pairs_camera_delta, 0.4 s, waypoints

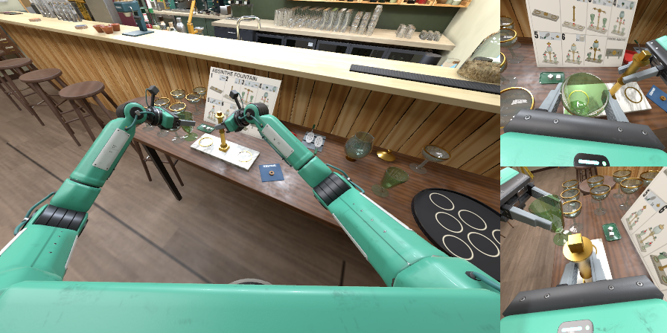R -136 -183 740, -76 5 64, 46 -66 60, 22. L -275 -203 726, 58 -13 80, 74 50 -45, 69. Base. Camera 588, 0 -67 -75

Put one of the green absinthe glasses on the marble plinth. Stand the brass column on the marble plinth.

R: position x=+0 y=+3 z=+3 rotation rx=+0.0 ry=+0.0 rz=+0.0 grip=-22 | L: position x=+0 y=+0 z=+0 grip=-10 | base forward=+0 left=+0 turn_left=+0.0
